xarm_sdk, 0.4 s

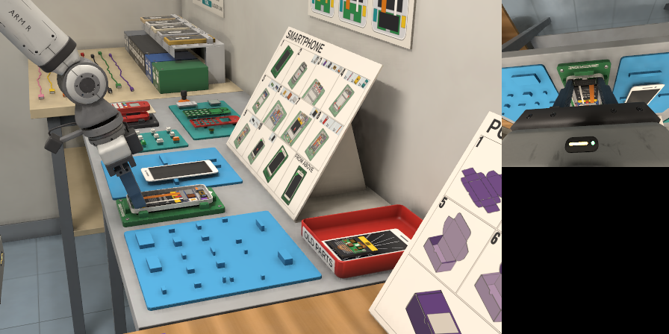R 417 30 35, 32 1 -95, -2 100 0, 47. Base. Camera 309 -1012 492, 27 89 -37, 96 -30 0
arm.set_servo_cartesian([416.8, 29.7, 35.2, 179.8, 18.6, -179.0])
arm.set_gripper_position(364)
base.move(0.0, 0.0, 0.0)

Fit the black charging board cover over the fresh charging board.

arm.set_servo_cartesian([418.2, 32.6, 49.9, 179.9, 18.6, -177.3])
arm.set_gripper_position(619)
base.move(0.1, 0.0, 0.0)
